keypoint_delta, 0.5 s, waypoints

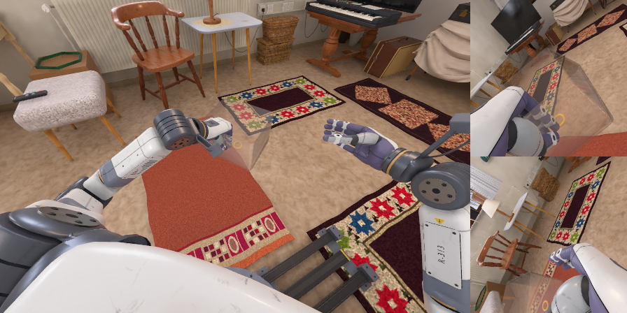R 242 296 335, -88 9 47, 47 31 83, 96, tips 15 -12 123, 21 106 124, 4 106 125, -13 107 122, -28 104 102. L -29 420 402, 17 97 20, -60 26 -76, 0, tips 15 -38 124, 22 -51 126, 3 -49 125, -12 -47 122, -27 -48 109. Head 22 50. Camera 1057, 0 77 64, 100 0 0

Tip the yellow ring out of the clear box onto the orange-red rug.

R500521500499501500500501500 L499521500502500500502500500t498470485i497519491m501507496r501505498l501500500
